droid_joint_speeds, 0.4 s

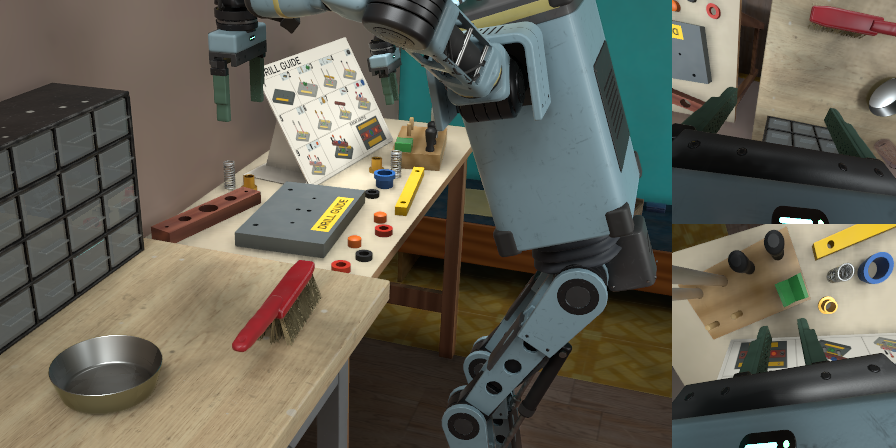R joints 104 72 -88 91 92 -97 20, 433 -484 174, -21 1 -98, 1 100 1, 34. L joints 8 122 23 101 122 -91 22, 409 438 404, 0 0 -100, 0 100 0, 110. Torso joints 456. Base. Camera -208 1658 786, 32 -86 -40, -94 -35 0

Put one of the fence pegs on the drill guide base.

[-0.06, 0.00, -0.21, -0.63, -0.01, 0.16, -0.62, 0.69, 0.00, 0.00, 0.00, 0.00, 0.00, 0.00, 0.00, 0.00, 0.000, 0.000, 0.000, 0.000]
